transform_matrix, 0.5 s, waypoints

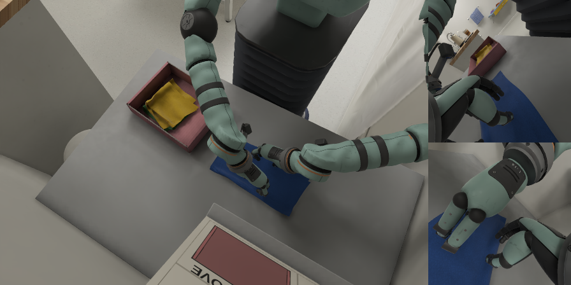R 479 157 837, 0 0 -100, 15 99 0, 35, tips 12 15 104, 18 63 106, 3 63 106. L 401 154 837, 0 0 -100, -6 100 0, 35, tips 12 -16 104, 18 -63 105, 3 -64 105. Base. Camera 674 181 1598, -28 -23 -93, -57 82 -3
right matrix: -0.989 0.148 -0.003 0.479 0.148 0.989 -0.002 0.157 0.003 -0.002 -1.000 0.837; gripper: 0.035; thumb: 0.012 0.015 0.104; index: 0.018 0.063 0.106; middle: 0.003 0.063 0.106
left matrix: -0.998 -0.058 -0.003 0.401 -0.058 0.998 0.000 0.154 0.003 0.000 -1.000 0.837; gripper: 0.035; thumb: 0.012 -0.016 0.104; index: 0.018 -0.063 0.105; middle: 0.003 -0.064 0.105
base: 0.000 0.000 0.000

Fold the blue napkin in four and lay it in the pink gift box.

right matrix: -0.989 0.148 -0.003 0.478 0.148 0.989 -0.002 0.152 0.003 -0.002 -1.000 0.813; thumb: 0.012 0.016 0.104; middle: 0.003 0.062 0.106
left matrix: -0.998 -0.058 -0.003 0.401 -0.058 0.998 0.000 0.148 0.003 0.000 -1.000 0.812; gripper: 0.036; thumb: 0.012 -0.015 0.104; middle: 0.003 -0.063 0.105
